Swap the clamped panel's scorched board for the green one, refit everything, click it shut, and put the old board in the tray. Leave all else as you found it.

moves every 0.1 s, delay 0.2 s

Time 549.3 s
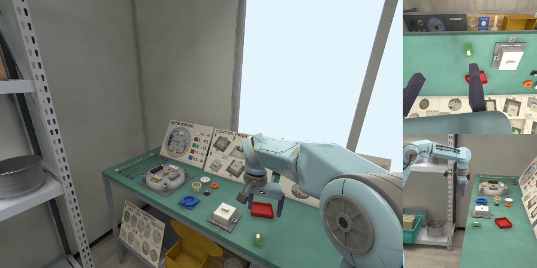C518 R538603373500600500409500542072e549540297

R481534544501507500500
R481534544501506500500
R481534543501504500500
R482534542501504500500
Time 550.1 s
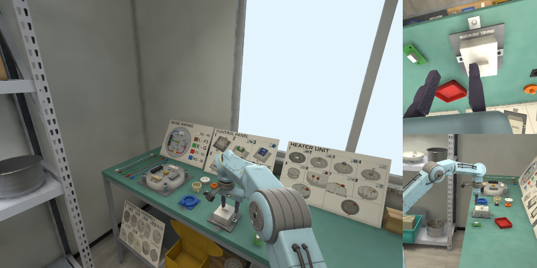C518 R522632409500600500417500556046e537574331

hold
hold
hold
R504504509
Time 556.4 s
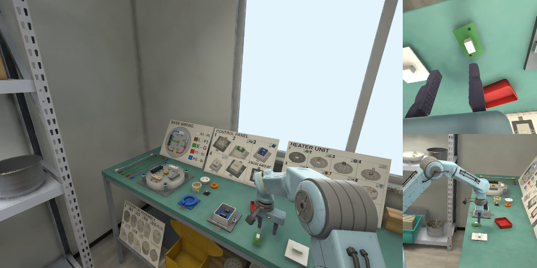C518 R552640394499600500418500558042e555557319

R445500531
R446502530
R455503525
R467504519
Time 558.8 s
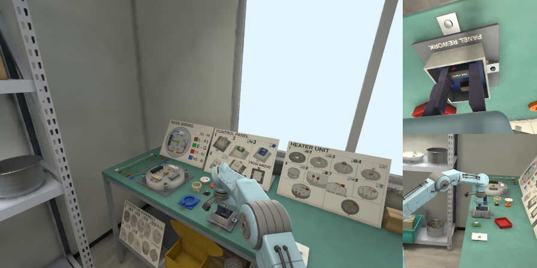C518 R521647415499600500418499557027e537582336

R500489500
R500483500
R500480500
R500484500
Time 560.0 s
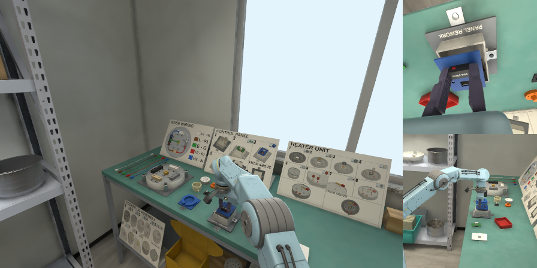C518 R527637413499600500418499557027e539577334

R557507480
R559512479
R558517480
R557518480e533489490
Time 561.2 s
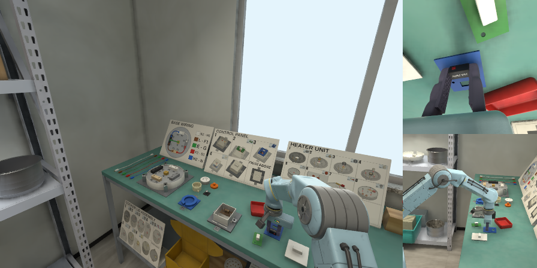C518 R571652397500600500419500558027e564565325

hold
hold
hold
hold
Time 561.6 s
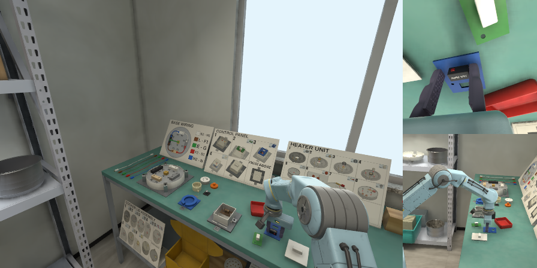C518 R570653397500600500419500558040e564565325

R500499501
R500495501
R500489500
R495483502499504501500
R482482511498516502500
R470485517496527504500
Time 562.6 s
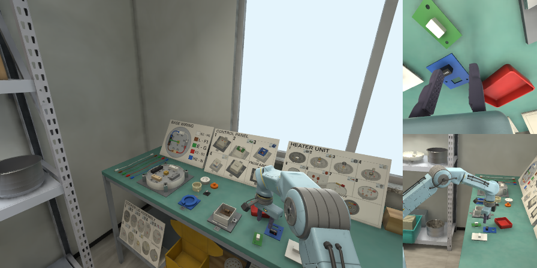C518 R558643404492600497451499587040e556569329

R468494519498544509500
R470495518499542509480
R469498521501537508500
R468501521502530506500
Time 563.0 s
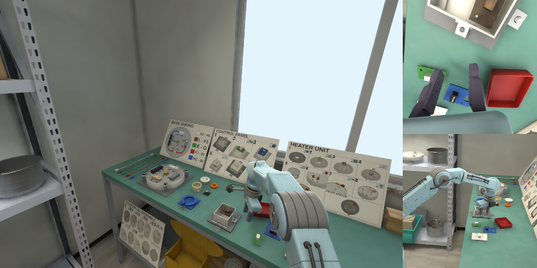C518 R545640413479598504514499599040e550573332

R472503518502523505500
R480503513502517504500
R491502507502509502500
hold
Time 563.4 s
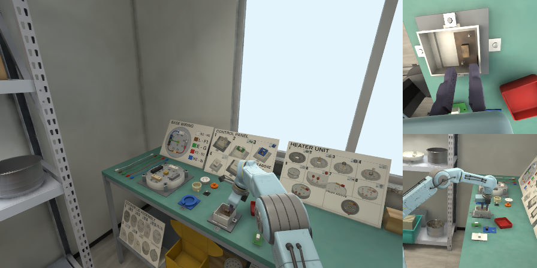C518 R531640421474595516555501583020e543576333

hold
hold
R501505499
R502511498500499499500
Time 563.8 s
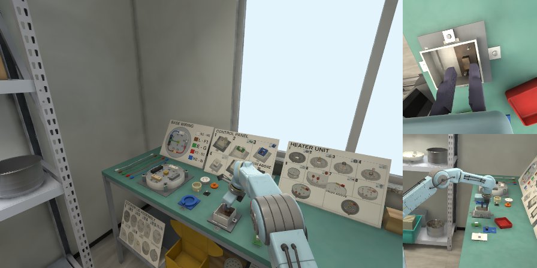C518 R530640422474595518558500582020e542576333

R500515500
R497515501
R497511501
R499505500500500500480
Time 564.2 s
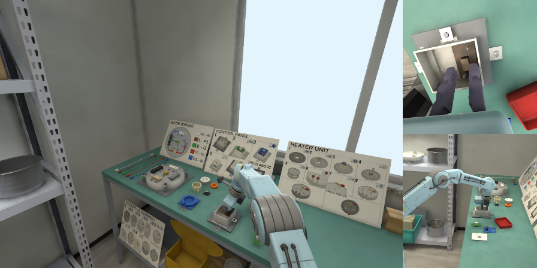C518 R530645422475595517557500582020e542577334

R499502499
hold
hold
R500498500
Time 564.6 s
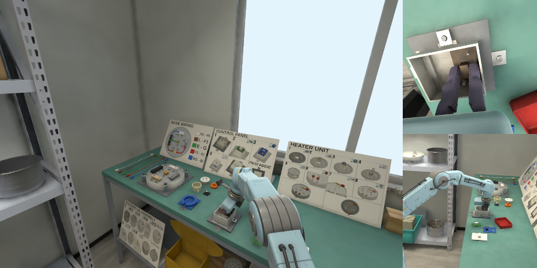C518 R530647422475595517557500582011e541578334

R500493500
R500486500
R500478500
R504474501
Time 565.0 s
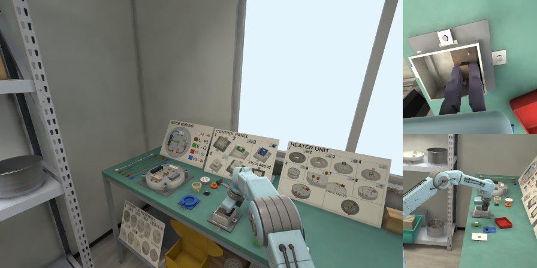C518 R530644422475595517557500582011e541577334

R523478504
R544486507
R557499509500501500500
R557509508
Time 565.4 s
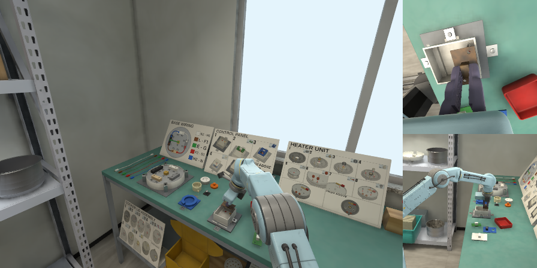C518 R540635423475595517557500582011e547576334

R557515508500501500500
R555513508500502500500
R544511507
R529507505
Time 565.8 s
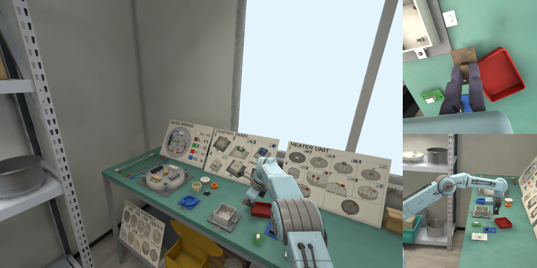C518 R561639426475595518558500581011e561585338

R514504502
hold
hold
hold
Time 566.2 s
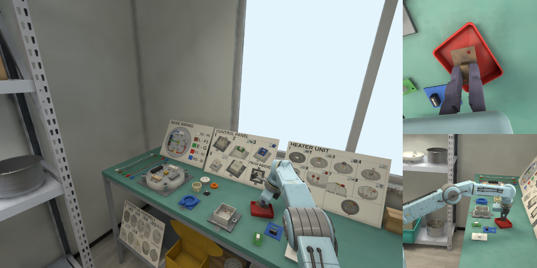C518 R572642428475595518559500581011e566590339

R500505501
R501510501
R501514501
R501514501500501500500
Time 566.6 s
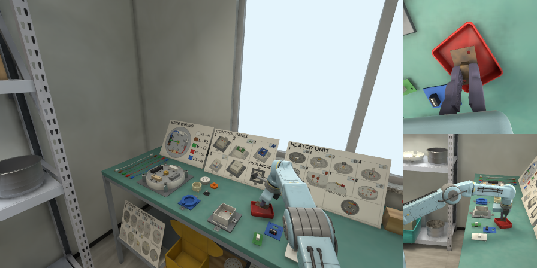C518 R572643428475595518559500581011e566591340

R500513501
R500510500
R500505500
hold
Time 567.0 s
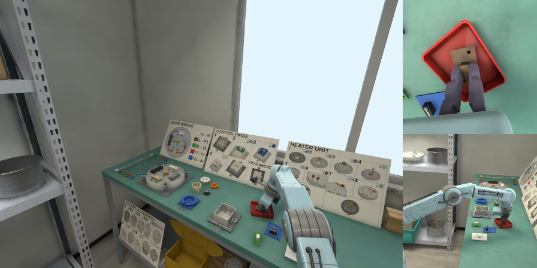C518 R572649428476595518559500580011e566592340

R500502500500500500500
hold
hold
R500502500500500500513
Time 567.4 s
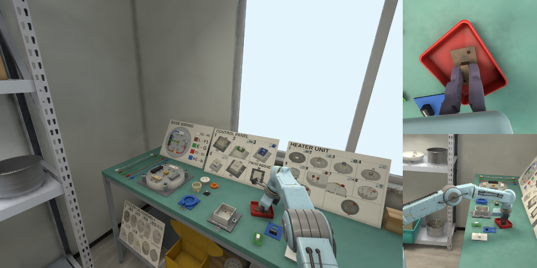C518 R572649428475595519559500580011e566592340

hold
hold
hold
hold
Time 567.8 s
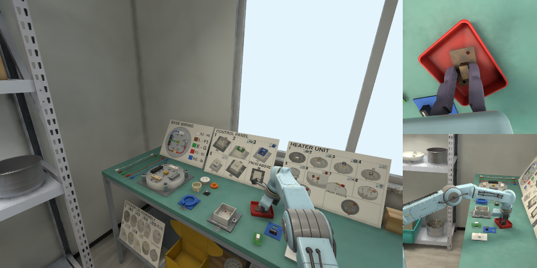C518 R572650428475595519559500580024e566592340

R501498501
R501495501
R501485501
R499475498500497500500
R491477482499484498500
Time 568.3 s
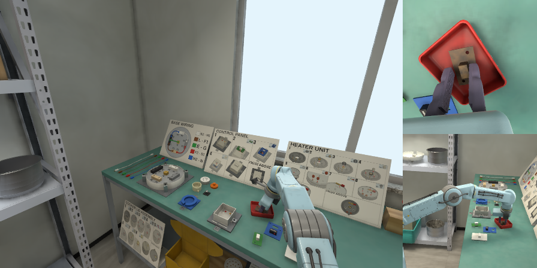C518 R572648428475595518559500580024e566592340

R484485466498470495500
R482492463499462493500
R484498465500457492500
R484503466500454491500e493472484
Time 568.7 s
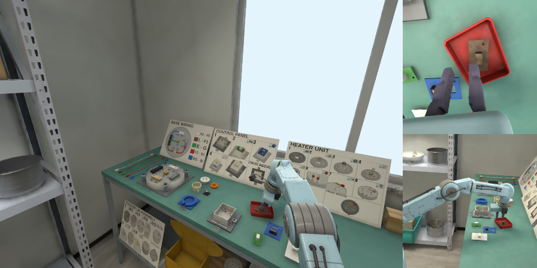C518 R568640419476596510532498595024e563579334

R483504464501452491500
R485505467501452491500
R485505468501452491500
R485506467502458493500
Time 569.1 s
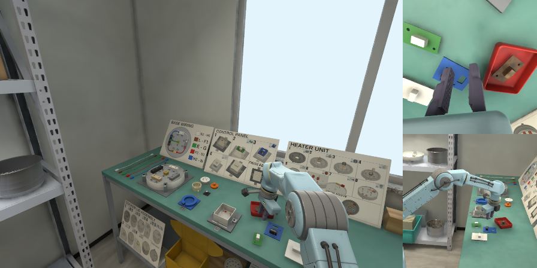C518 R561641404486599498464497593024e559566327

R483506464503464495500
R484506468503470496500
R486505474503476497500
R493503486502488499500
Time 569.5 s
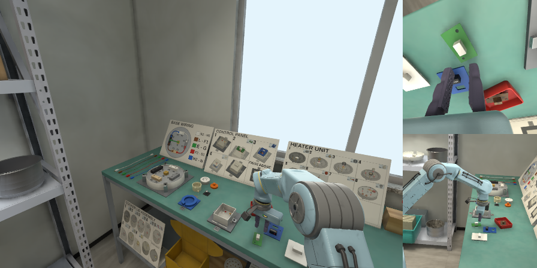C518 R554644389498600498417499556024e556555317

hold
R500500500500500500500
hold
R500500501
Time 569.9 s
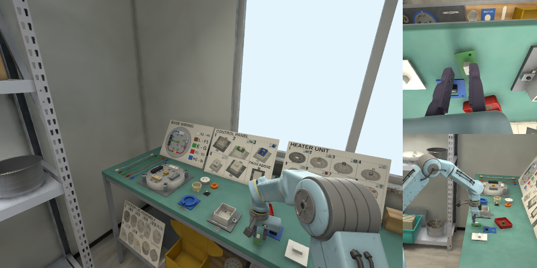C518 R552645384499600500409500542024e556553314

R503504507
R506508513
R505513511
R503515505
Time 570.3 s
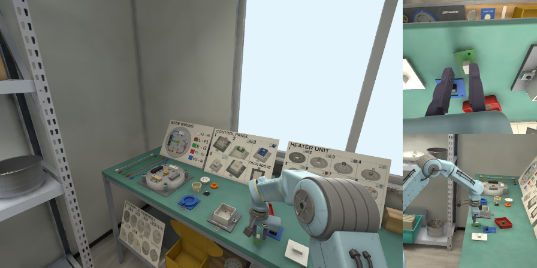C518 R553646386500600500409500542024e556555317

R502510501
R502504500500500499476
R501501500
R500500500500500500500
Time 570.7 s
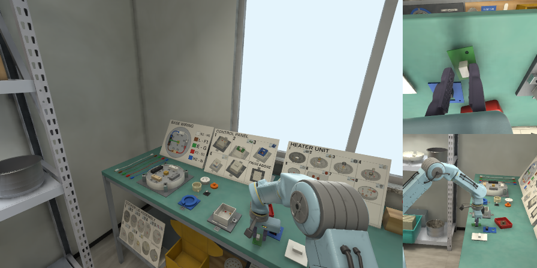C518 R554651388500600500409500542024e557557319

hold
R500500500
hold
R500499500
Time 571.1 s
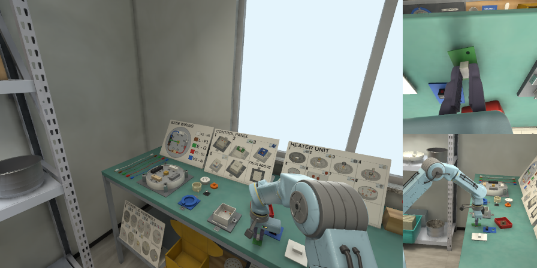C518 R554651388500600500409500542011e557557319

R500494500
R499488501500503500500
R494481509500514500500
R487478517500526500500
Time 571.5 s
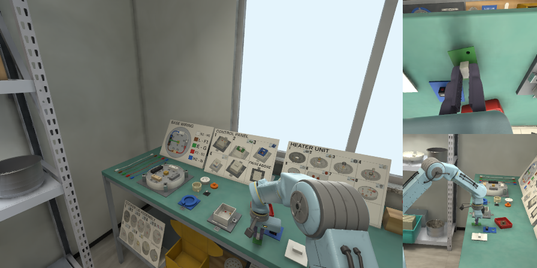C518 R554647389500600500411500546011e556557319

R483482523500537500500
R481488525500544500500
R480491528500547500500
R479492528501547500500
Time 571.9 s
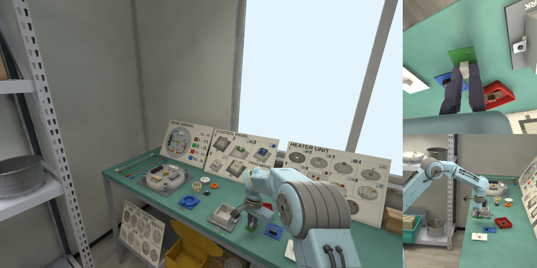C518 R547640398500600500444500583011e548560322

R480493527501548500500
R481495525501547500500
R482498525501540500500
R481500527501533501500
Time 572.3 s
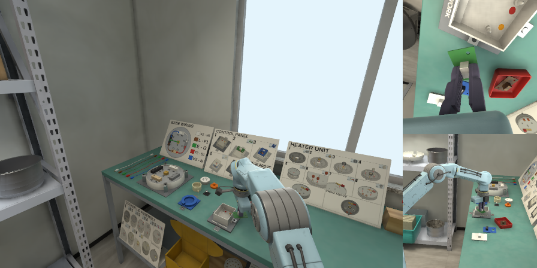C518 R539637409501600500512500599011e538571330

R483502524500526501500
R485504521500522500500
R490504514500514500500
R497502506501506500500
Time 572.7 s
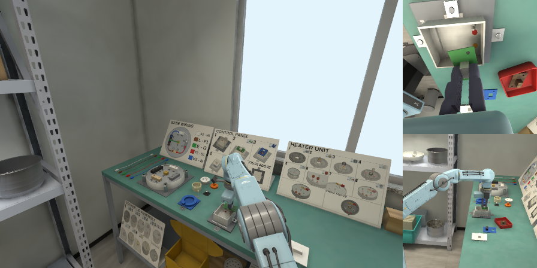C518 R531637420500600500552500585011e535589339

hold
hold
R499504500499499500500
R499508500
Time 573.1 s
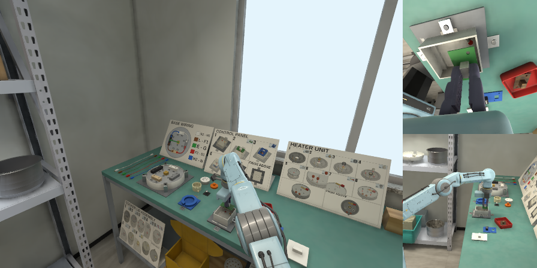C518 R530638421500600500557500582011e535592340

R500514500499500499500
R500516500
R500515500
R500512500
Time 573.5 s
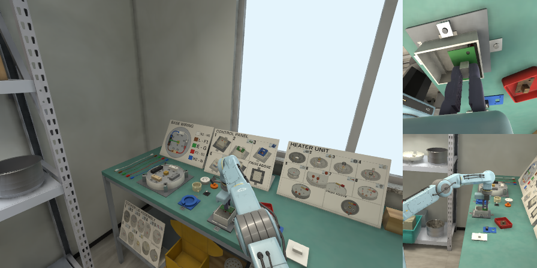C518 R530643421501600499557500582011e535594341

R500510500
R499509500
R500505500
hold
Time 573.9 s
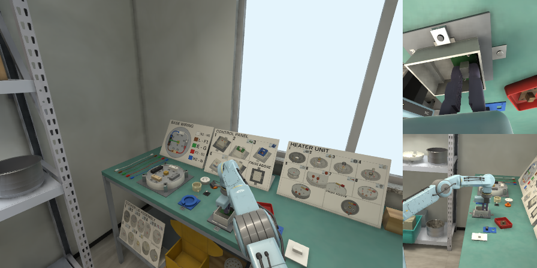C518 R530648422501600499557500582011e534594341

hold
R500502500500500500510
R500502500500500500507
hold
hold
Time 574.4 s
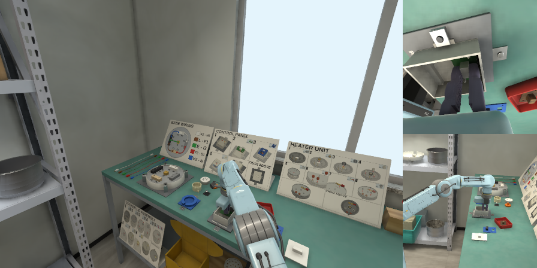C518 R530648422501600499557500582020e534594341

R500499500
hold
R500490501
R501476501
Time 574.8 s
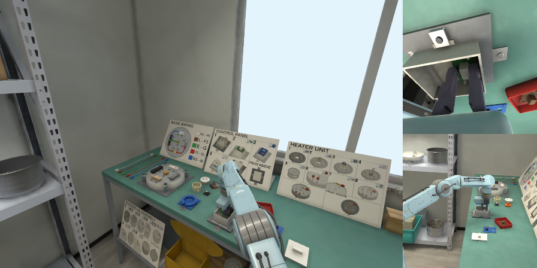C518 R530648422501600499557500582018e534594341

R507471496500495500516
R518480489500485500500
R525489483500477500500
R527495481500470500500
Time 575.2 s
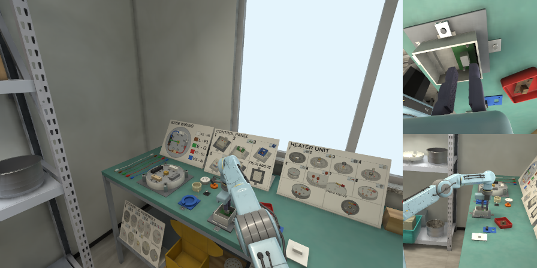C518 R532639421501600500552500586026e536588339

R527501481499464500500
R530506480499459500500e525473486
R531509479499457501500e528475486
R531508479500455501500e527478487
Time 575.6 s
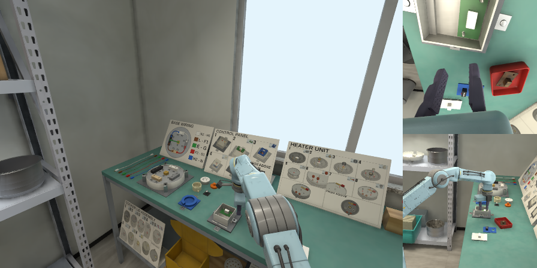C518 R544638412501600500505500600034e543573331

R529508480500455500500e525482488
R530508480499462499500e525486488
R532509478499469500500e525486488
R529508480500476500500e521488489
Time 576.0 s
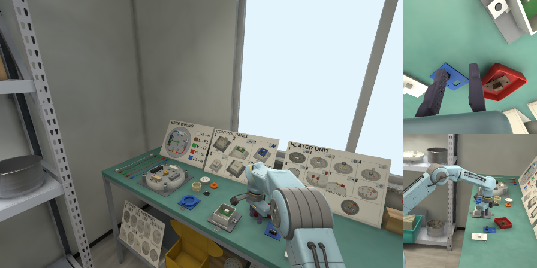C518 R559643402500600500438500578034e555565326

R521506485500481500500
R511503492500489500500
hold
R500500500
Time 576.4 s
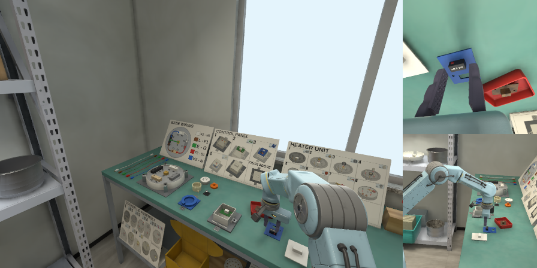C518 R568645396500600500418500558034e562561322

hold
hold
R502504503
R505509506
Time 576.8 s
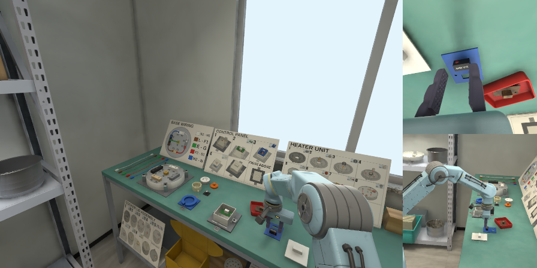C518 R569645396500600500418500557034e562561322

R505514505
R503515503
R501511501
R501505499500500500466
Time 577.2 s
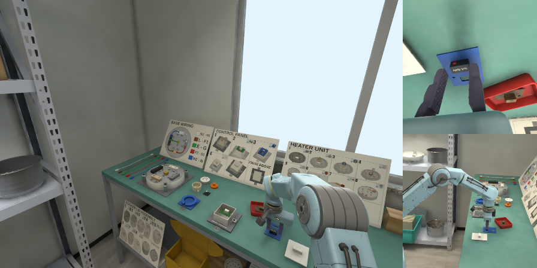C518 R570651397500600500418500557034e563564325

R501502499
hold
hold
R500500500
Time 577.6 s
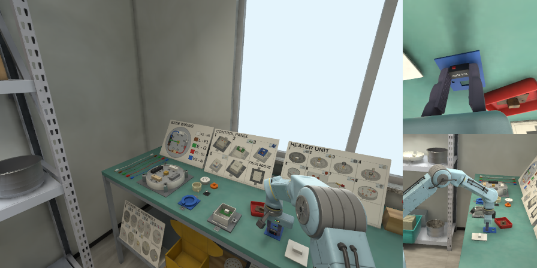C518 R571652397500600500418500557027e564565325

R500495500
R498489500
R484483506
R467480512
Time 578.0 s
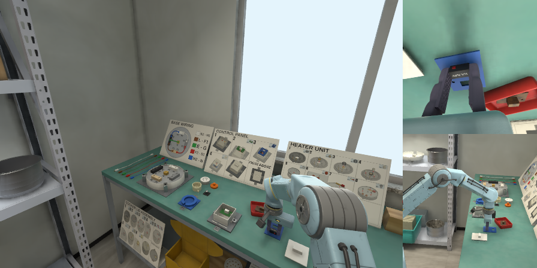C518 R570649397500600500418500557027e563564324

R453480517
R448483518
R447487519
R446489519
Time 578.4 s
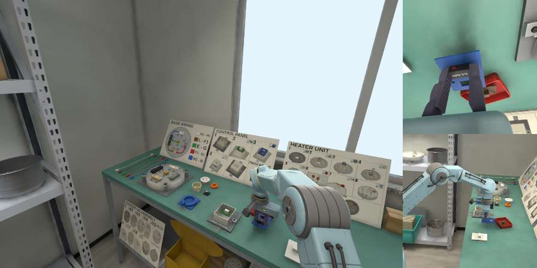C518 R550641405500600500418500557027e553566327

R446493519500500501500
R447498518
R459502514
R471504510
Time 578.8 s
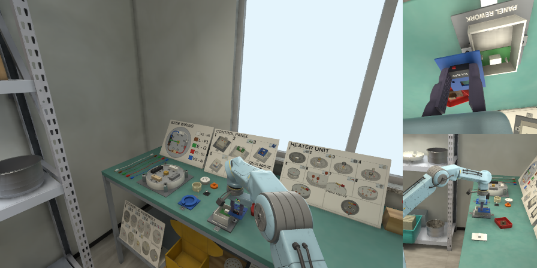C518 R527638413499600499418500557027e541575333

R486503506
hold
hold
hold
